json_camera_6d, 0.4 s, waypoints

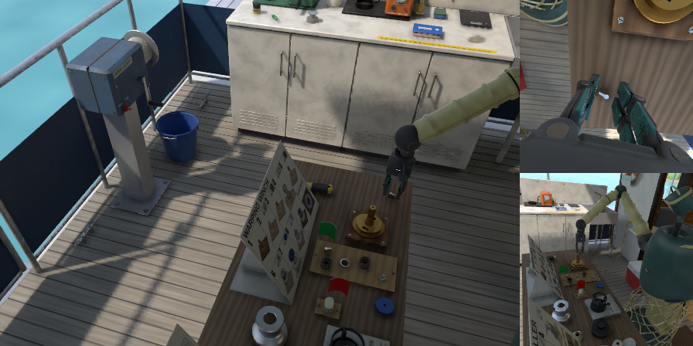R 473 59 1530, 0 74 68, -89 -31 34, 33. Camera 1960, 0 -74 -68
{"arm": {"position": [0.473, 0.059, 1.530], "rotation": [-0.456, 0.600, -0.657, -0.890, -0.310, 0.335], "gripper": 0.033}}

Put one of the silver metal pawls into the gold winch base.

{"arm": {"position": [0.471, 0.070, 1.544], "rotation": [-0.643, 0.516, -0.567, -0.766, -0.436, 0.472], "gripper": 0.033}}
